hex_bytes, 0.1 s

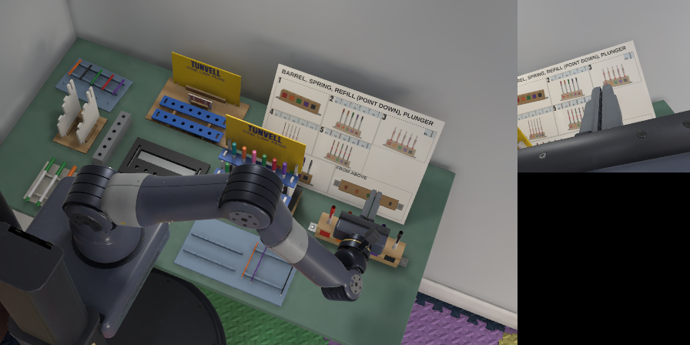R 315 1436 788, 39 0 92, 92 0 -39, 1. Base. Camera 1689, 3 86 51, 100 -4 0

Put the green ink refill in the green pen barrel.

7B97FE801800800800FFF800800800
